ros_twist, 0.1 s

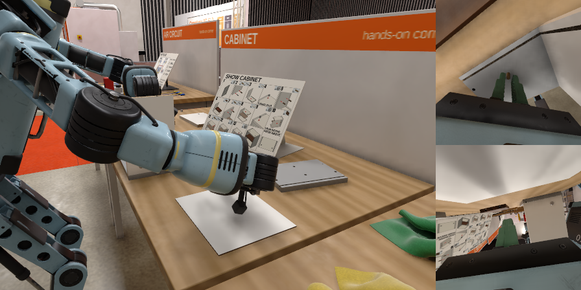R 481 -373 825, 3 94 -35, -100 3 0, 0. L 376 -93 808, 0 1 -100, -71 -71 0, 14. Base. Camera 149 -986 1139, 45 83 -33, 88 -48 1

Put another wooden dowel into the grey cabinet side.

right_twist: {linear: {x: 0.000, y: 0.000, z: 0.000}, angular: {x: 0.00, y: 0.00, z: 0.00}}
right_gripper: {position: 0.000}
left_twist: {linear: {x: 0.000, y: 0.002, z: 0.004}, angular: {x: 0.00, y: 0.00, z: 0.00}}
left_gripper: {position: 0.014}
cmd_vel: {linear: {x: 0.000, y: 0.000}, angular: {z: 0.00}}
